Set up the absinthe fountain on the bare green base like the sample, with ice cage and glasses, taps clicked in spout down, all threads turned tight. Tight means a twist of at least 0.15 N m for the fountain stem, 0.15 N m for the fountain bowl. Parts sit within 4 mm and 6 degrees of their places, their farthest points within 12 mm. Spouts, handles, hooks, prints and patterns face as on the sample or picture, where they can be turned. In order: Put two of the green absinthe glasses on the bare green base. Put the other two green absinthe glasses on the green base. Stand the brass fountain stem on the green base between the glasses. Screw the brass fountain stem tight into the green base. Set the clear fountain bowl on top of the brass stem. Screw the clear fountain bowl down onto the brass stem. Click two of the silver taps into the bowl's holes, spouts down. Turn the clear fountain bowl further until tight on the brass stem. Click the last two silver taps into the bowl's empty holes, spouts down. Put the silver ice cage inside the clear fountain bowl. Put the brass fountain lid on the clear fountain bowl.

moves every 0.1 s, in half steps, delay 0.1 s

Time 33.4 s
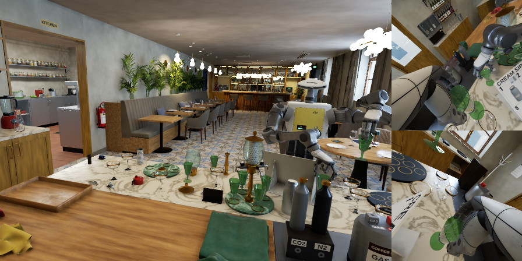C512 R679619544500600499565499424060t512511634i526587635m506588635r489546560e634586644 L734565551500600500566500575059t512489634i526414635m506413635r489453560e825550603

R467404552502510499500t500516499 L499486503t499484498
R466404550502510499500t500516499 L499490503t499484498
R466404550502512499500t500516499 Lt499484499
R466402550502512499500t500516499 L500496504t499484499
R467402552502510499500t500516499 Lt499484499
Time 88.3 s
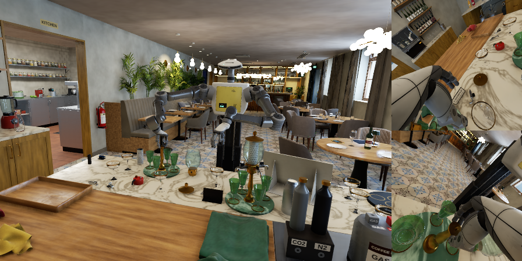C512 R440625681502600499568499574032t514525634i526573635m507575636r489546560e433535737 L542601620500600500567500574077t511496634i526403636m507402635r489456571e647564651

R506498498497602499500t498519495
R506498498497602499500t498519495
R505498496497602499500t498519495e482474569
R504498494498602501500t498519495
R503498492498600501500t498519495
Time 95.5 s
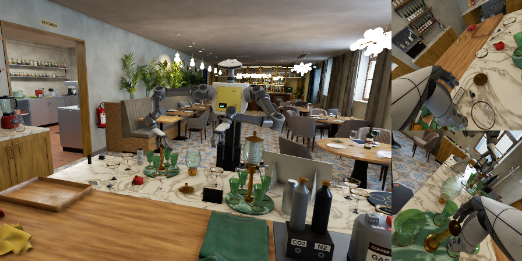C512 R440625681500600499591500458051t513517634i526585636m507584635r489543571e426528761 L543601620500600500567500574077t511496634i526403636m507402635r489456571e647564651

R503496501503396501500e524538409
R503496501503396501500
R503496501501396502500e528520418
R503498501501396504500e528506423
R500498500501396504500
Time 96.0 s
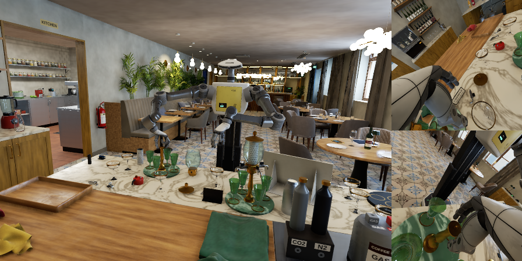C512 R440625680502600498585499552051t513517634i526585636m507584635r489543571e431536741 L543601620500600500567500574077t511496634i526403636m507402635r489456571e647564651

R500498500501402504500
R502498499501412504500e517502461
R502496499501430504500
R502496499500450504500
R501498502500470504500
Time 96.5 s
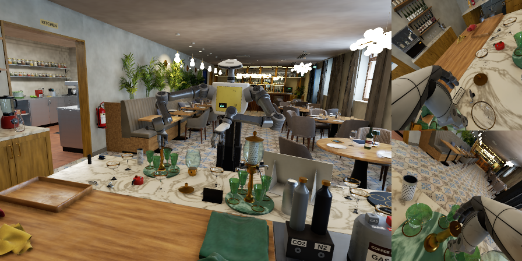C512 R440625680502600500517500599051t513517634i526585636m507584635r489543571e435536731 L543601620500600500567500574077t511496634i526403636m507402635r489456571e647564651

hold
hold
hold
R503498501500500500500
Rt500503500i499497500m500497500
Rt501505500i499494500m500495500
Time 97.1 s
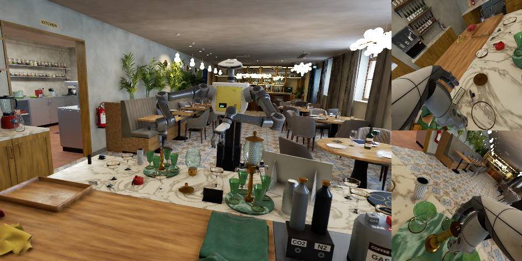C512 R440625680500600500504500600051t513517634i526585636m507584635r489543571e435536731 L543601620500600500567500574077t511496634i526403636m507402635r489456571e647564651

Rt501505500m500495500
Rt501505500i500494500m500495500
Rt501504500i500494500m500495500
Rt501504500i500494500m500499500
Rt501504500i500494500
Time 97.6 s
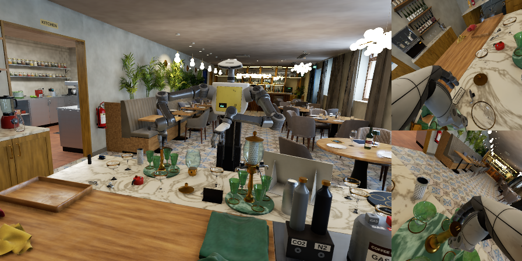C512 R440625680500600500504500600037t514524634i525576636m507578636r489543571e435536731 L543601620500600500567500574077t511496634i526403636m507402635r489456571e647564651

Rt501504500i500500499
Rt500504499i500496499m500496499
Rt501511498i499493498m499492498r500500498
Rt501517495i499488497m499489496r500500497
Rt501518495i499488497m499489496r500500497
R504496500500504500500t501518495m500489497r500500497
R504496500500520500500t500512497i499492498m500492498r500500497
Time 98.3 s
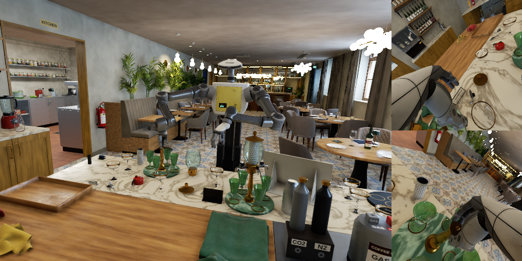C512 R440625680500600500504500600032t515527634i526574635m506577635r489543568e435536731 L543601620500600500567500574077t511496634i526403636m507402635r489456571e647564651

R503496501500538500500t500513497i498491498r500500497
R503496501500560500500t501515496i498490498m500491497r500501497
R504496500500578500500t501517496i498489498m500490497r500501497e497502510
R504496500498592501500t501518495i498488497m500489497r500501497
R504496500498602501500t501518495r500501497
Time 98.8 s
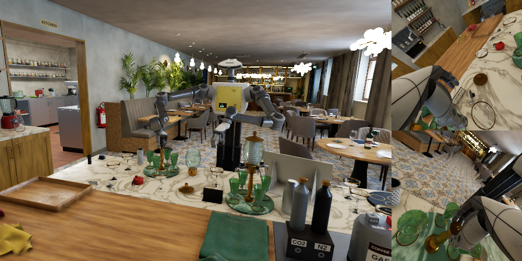C512 R440625680500600500553500585032t515527634i526574636m507577635r489544563e434536733 L542601620500600500567500574077t511496634i526403636m507402635r489456571e647564651

R504496500499604498500t501518496e481494546
R504496499499604498500t501518495r500501498
R504496499498604501500t501518495r500502499
R503498497498606501500t501518495e479474573
R503498497497606499500t501518495r500501500
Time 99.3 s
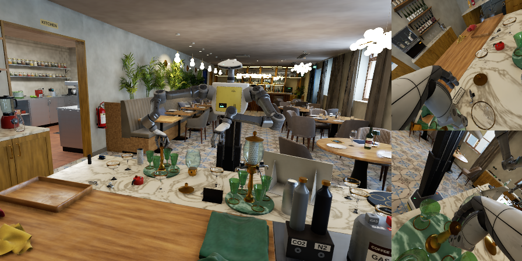C512 R440625681499600501600501504032t515527634i526574635m508577635r489546560e429533748 L543601620500600500567500574077t511496634i526403636m507402635r489456571e647564651

R502496495497604499500t501519495
R500498496498604501500t501519495e490454562
R500498494496598501500t501519495
R498498494496572501500t501519495
R498498494496546501500t501519495m499491497
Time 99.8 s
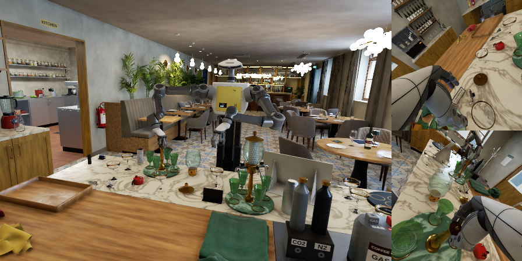C512 R441625681500600502563501423032t515526634i526573635m508576635r489547560e425522765 L543601620500600500567500574077t511496634i526403636m507402635r489456571e647564651

R496498495496538501500t501520495
R496498495498536501500t502520495
R499496496498536501500t502520495
R499498496498540501500t502520495
R499498496496550501500t502520495i498490498
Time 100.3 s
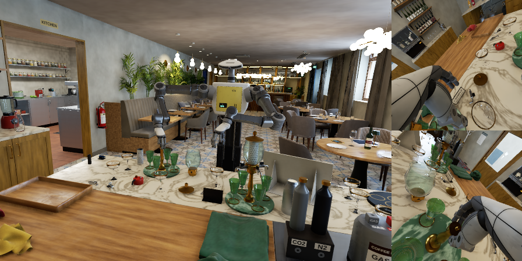C512 R441625681500600502532502405032t514525634i526572635m507575635r489547560e425519770 L543601620500600500567500574077t511496634i526403636m507402635r489456571e647564651

R497498499496558501500t502521495i498491498m500493498
R497498499496562501500t502521495
R497498497498576501500t502521495
R497498497498594501500t502521495
R497498497499604503500t502521495
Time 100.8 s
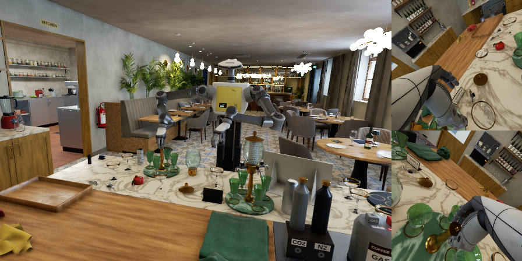C512 R441625680501600501472501404032t514525634i526572635m507575635r489547560e427537783 L543601620500600500567500574077t511496634i526403636m507402635r489456571e647564651

R497498499499606503500t502521495
R497498499499604503500t502521495e527588442
R497498499501602502500t502521495
R498498501503596503500t502522495e531568419
R498498501503586503500t502522495
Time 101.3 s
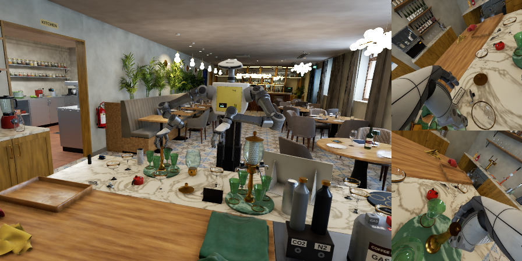C512 R441625680502600499405501469032t514525634i526572635m507575635r489547560e434561773 L543601620500600500567500574077t511496634i526403636m507402635r489456571e647564651

R501496502501568504500t502522494
R501496502501548502500t502522495e524532456
R501498502501526502500t502522494
R501498502501510502500t502522494
Rt502522494
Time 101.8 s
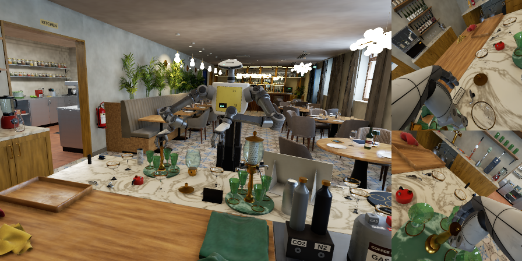C512 R440625680501600500401501514032t514525634i526572635m507575635r489547560e440571761 L543601620500600500567500574077t511496634i526403636m507402635r489456571e647564651

Rt502519495i498492498m500494498
Rt501516496i499493498
Rt500506499i500497499m500498499
Rt500499500i501500500m500501500
Ri500501500
Rm500501500
Rt500500499i499502500m500501500
Rt500498500i500503500m500503500
Rt499495500i500508500m500506500r500499503
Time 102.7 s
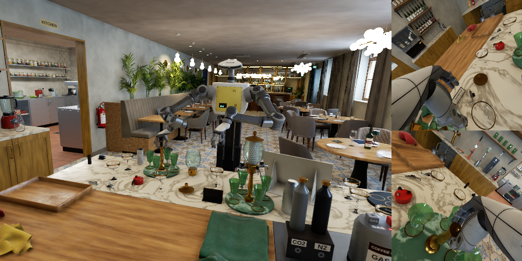C512 R440625680500600500401500515037t514522634i526574635m507577635r489547560e440571761 L543601620500600500567500574077t511496634i526403636m507402635r489456571e647564651

Rt499492500i500510500m500508500r500499505
Rt499495500m500505500r500499506
Rt500499500r500499506
Rt500501500r500499505
R503496501500498500500r500498504
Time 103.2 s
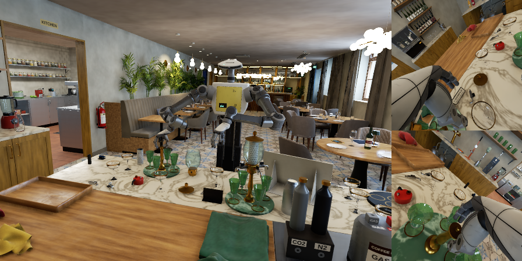C512 R440625680500600500401500515052t513516634i526584636m507584635r489545567e440571761 L543601620500600500567500574077t511496634i526403636m507402635r489456571e647564651

R503496501500486500500r500498503
R503496501500468500500r500499502
R503498503500446500500
R503498503500428500500e468444549
R501496504498412501500
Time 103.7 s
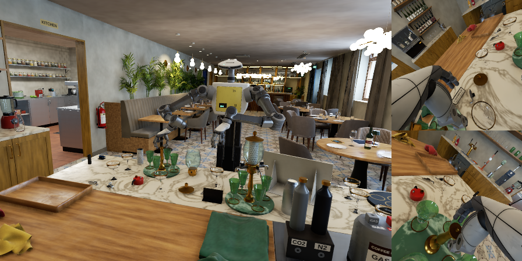C512 R440625679500600501401500484051t513517634i526584636m507584635r489543571e437567765 L543601620500600500567500574077t511496634i526403636m507402635r489456571e647564651

R503496503497402499500
R504496505499398498500e470414561
R503496503499396498500
R503496503497396499500
R501498504497398499500
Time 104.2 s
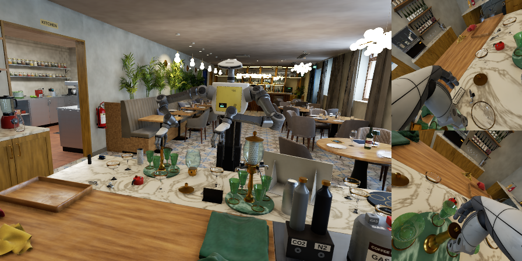C512 R441625680499600502454501411051t513517634i526584636m507584635r489544571e429546781 L543601620500600500567500574077t511496634i526403636m507402635r489456571e647564651

R501496504499414496500
R501494502499430496500
R500496500499438498500
R500496500499448498500
R501494502499458498500
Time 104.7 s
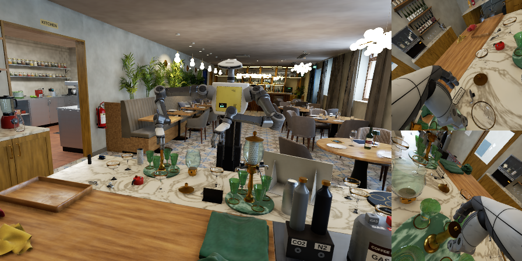C512 R441625680500600501525501403051t513517634i526584636m507584635r489544571e425526777 L543601620500600500567500574077t511496634i526403636m507402635r489456571e647564651

R499494503500466500500e501450444
R499496503501470502500
R507498502501470502500
R509496501502468499500
R507496502502464499500e499536496
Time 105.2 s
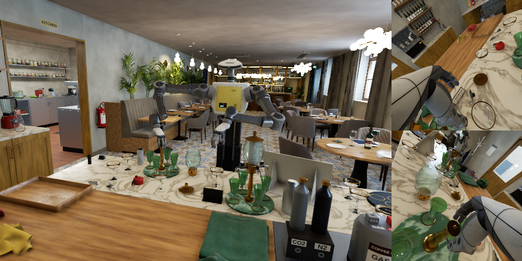C512 R440625680499600499553500415051t513517634i526584636m507584635r489544571e425516766 L543601620500600500567500574077t511496634i526403636m507402635r489456571e647564651

R503496501502440499500
R503498501502414499500
R504496499500400500500
R504498499500396500500e515548419
R503496501502396499500
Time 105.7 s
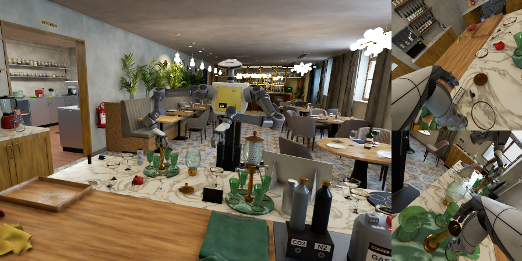C512 R440625680500600499596500471051t513517634i526584636m507584635r489544571e426528760 L543601620500600500567500574077t511496634i526403636m507402635r489456571e647564651

R501496502503396501500
R501498502503396503500e528528407
R502498499501396504500
R502496499501396504500e528508424
R500496500501396504500
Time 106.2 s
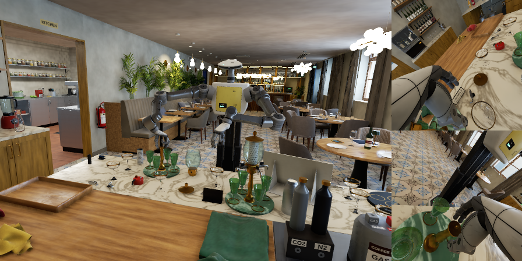C512 R440625680502600499577500563051t513517634i526584636m507584635r489544571e431535740 L543601620500600500567500574077t511496634i526403636m507402635r489456571e647564651

R500496500501404504500e520500453
R503498501501416504500
R501498502501434504500
R500498500500452504500
R502498499500474504500
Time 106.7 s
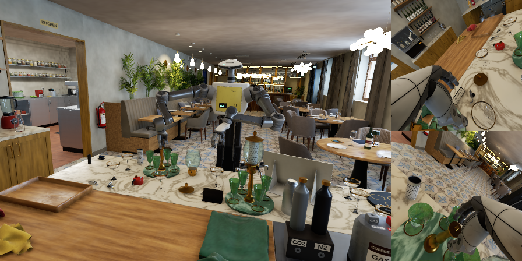C512 R440625680502600500516500599051t513517634i526584636m507584635r489544571e435535731 L543601620500600500567500574077t511496634i526403636m507402635r489456571e647564651

hold
hold
R503498501500500500500
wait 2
Rt500502500i500498500m500499500
Rt501505500i500495500m500495500
Ri500495500
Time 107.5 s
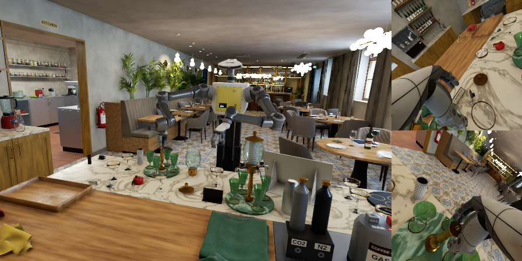C512 R440625680500600500504500600050t513517634i526584636m507584635r489544571e435535730 L543601620500600500567500574077t511496634i526403636m507402635r489456571e647564651

Rt501504500i500495500m500495500
Rt501504500i500495500m500495500
Ri500495500m500499500
Rt501503500i500495500
R503496501t501503500i500499500m500501500
